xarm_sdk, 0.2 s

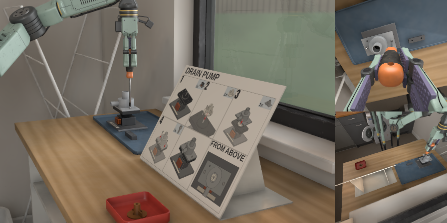R 757 -3 251, 0 0 -100, -47 -88 -1, 31. Base. Camera -21 -1272 403, 58 78 -22, 80 -60 0
arm.set_servo_cartesian([756.7, -3.1, 251.3, -179.7, -0.1, -27.8])
arm.set_gripper_position(217)
base.move(0.0, 0.0, 0.0)

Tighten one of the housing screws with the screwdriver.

arm.set_servo_cartesian([755.9, -2.5, 251.3, -179.9, -0.5, 2.2])
arm.set_gripper_position(0)
base.move(-0.1, 0.0, 0.0)
